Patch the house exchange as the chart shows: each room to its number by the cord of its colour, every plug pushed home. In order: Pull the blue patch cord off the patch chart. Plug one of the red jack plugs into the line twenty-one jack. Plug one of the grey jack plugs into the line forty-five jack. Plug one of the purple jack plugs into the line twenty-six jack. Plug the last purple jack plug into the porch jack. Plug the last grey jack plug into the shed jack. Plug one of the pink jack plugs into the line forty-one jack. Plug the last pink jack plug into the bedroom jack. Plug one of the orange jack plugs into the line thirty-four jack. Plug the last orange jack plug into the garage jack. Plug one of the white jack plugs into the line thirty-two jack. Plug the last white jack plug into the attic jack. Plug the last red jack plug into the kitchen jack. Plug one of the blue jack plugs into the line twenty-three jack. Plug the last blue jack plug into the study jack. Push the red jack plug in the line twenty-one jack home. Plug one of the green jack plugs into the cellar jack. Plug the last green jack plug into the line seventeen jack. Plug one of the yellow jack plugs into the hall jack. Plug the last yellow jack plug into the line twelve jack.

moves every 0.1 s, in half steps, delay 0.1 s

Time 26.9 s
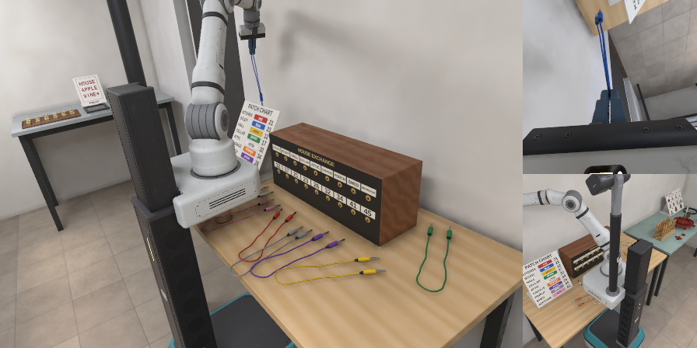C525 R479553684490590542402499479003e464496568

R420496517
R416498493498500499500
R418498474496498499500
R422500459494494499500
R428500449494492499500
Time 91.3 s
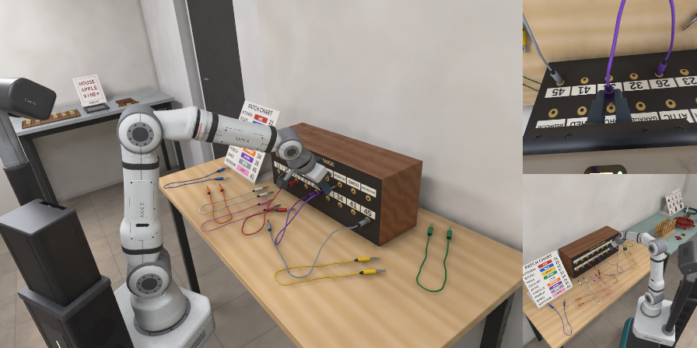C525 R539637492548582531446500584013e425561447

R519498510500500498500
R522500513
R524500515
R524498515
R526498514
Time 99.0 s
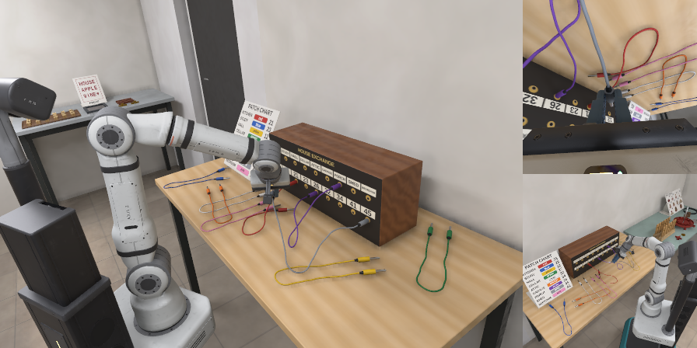C525 R499639496505582558400500508013e411559443

R554474469498538500500
R554474469500538500500
R554474467500538498500
R554474467500538498500
R554474467500538500500
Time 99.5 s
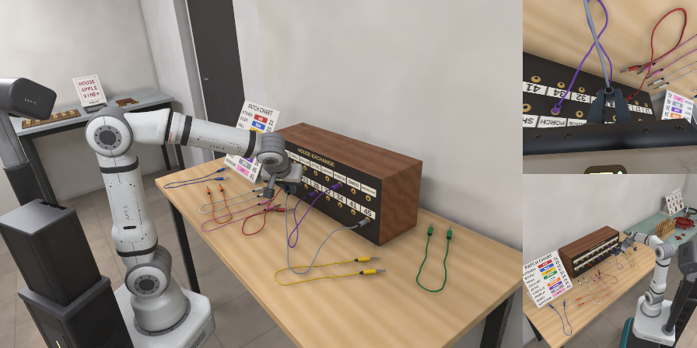C525 R513632488524582552409500541013e410559442

R554474467500538500500
R552474469498538500500
R552474469498536500500
R554474467500536500500
R556476466500538500500
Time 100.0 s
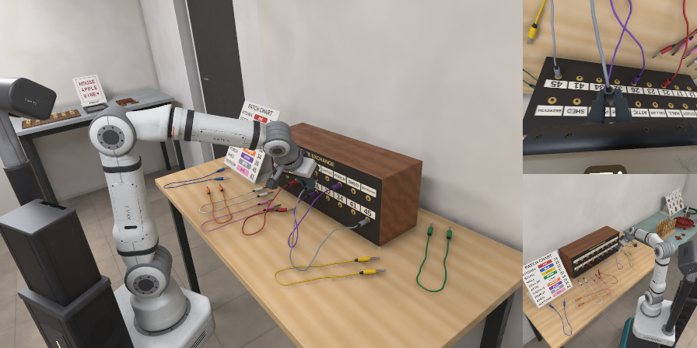C525 R527625480539582542427499569013e413559443

R555480471500538498500
R555506483498530499500
R556532495498522500500
R551552508500512500500
R539556515
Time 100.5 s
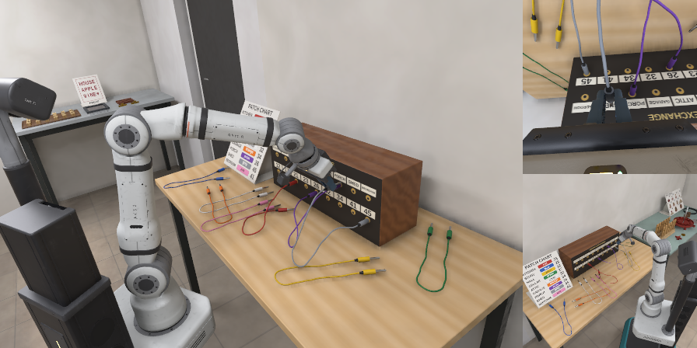C525 R542629477548582531446500584013e423560444

R524550515
R517538512
R510520506
hold
R500500500
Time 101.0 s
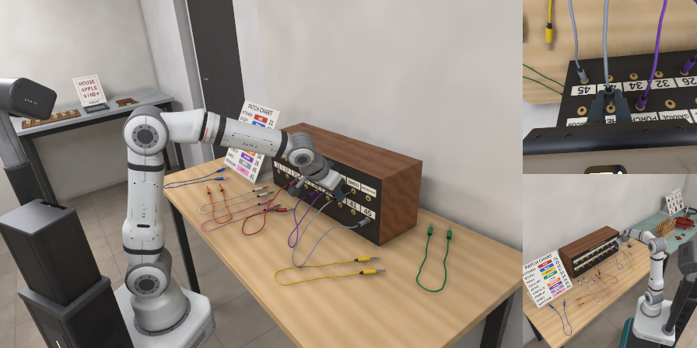C525 R546637479548582531446500584013e429561446

R500500500
R500500500500502500500
R504498501
R511498504500504498500
R516498506
R517500510
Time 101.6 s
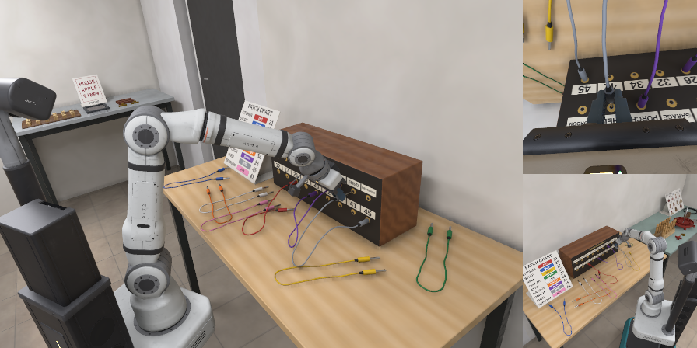C525 R547637480549582530447501585013e430562446

R520500514
R524500515
R526500514
R528500516502500500500
R526500514
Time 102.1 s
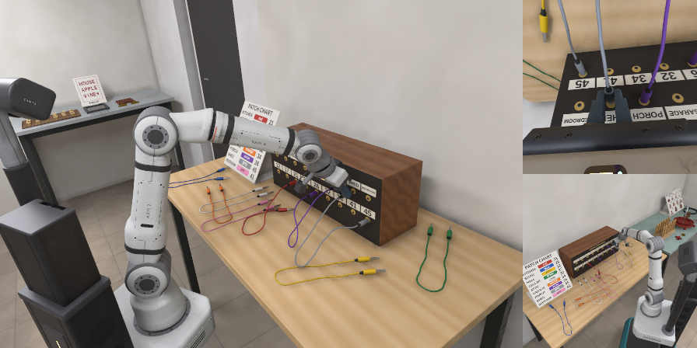C525 R552637483549582530447500585013e436563448

R528500516
R524500513
R512498505
R506498501
R500498498
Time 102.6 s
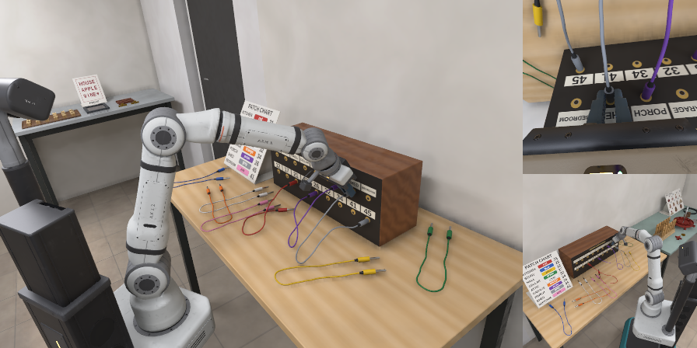C525 R554637485548582530447500585013e438564448

hold
hold
R500498498500500498511
hold
hold
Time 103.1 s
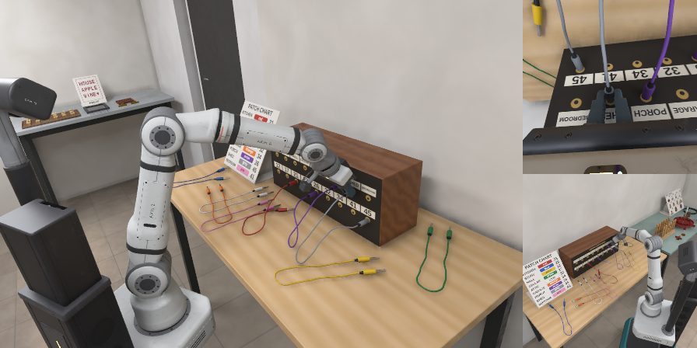C525 R554637485549582530447500585020e437563448

hold
R498498499
R488486493
R476470485
R462452478
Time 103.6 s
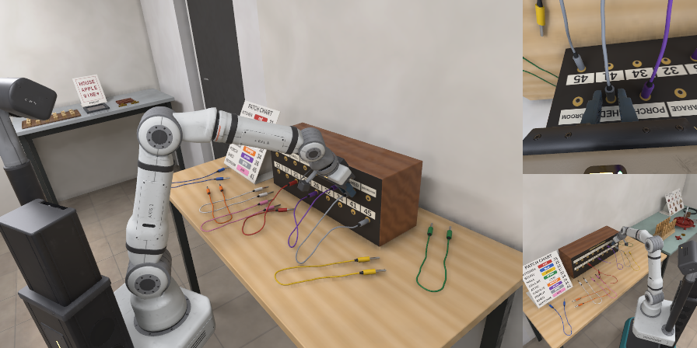C525 R552634483550581530447501585024e434563447

R455438476
R444428480
R434432491
R427466523
R427506554500502502500
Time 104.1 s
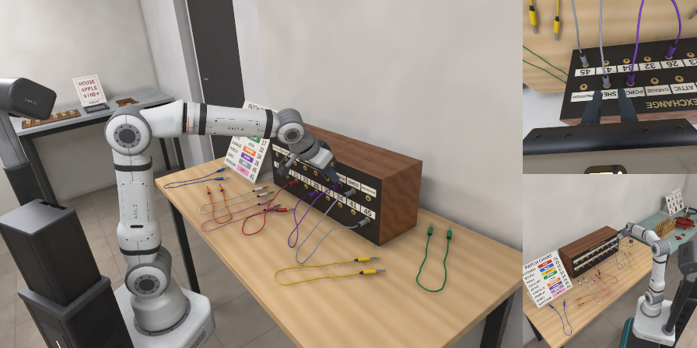C525 R537619480550581530447501585024e417559444

R429534574
R430540576
R432540576500502500500
R434540577
R434540577
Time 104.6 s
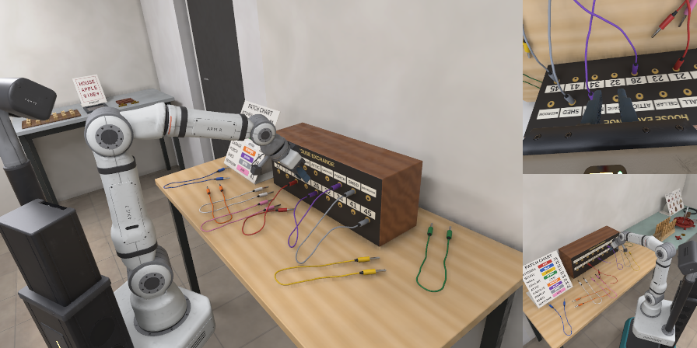C525 R518629500550581529449500586024e407559442

R434542575499502502500
R432540576
R432540578500502500500
R434540577
R434542577
